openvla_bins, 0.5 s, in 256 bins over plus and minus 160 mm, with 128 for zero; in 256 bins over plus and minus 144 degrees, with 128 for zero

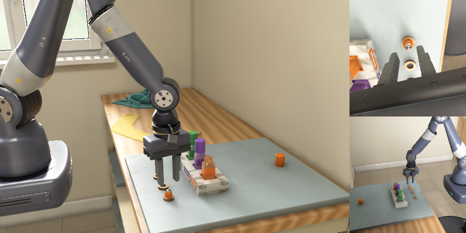R -16 159 863, 3 95 32, -88 18 -44, 34. Base. Camera 497, -2 -95 -31

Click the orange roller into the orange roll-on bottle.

128 150 134 128 128 128 78 128 128 128
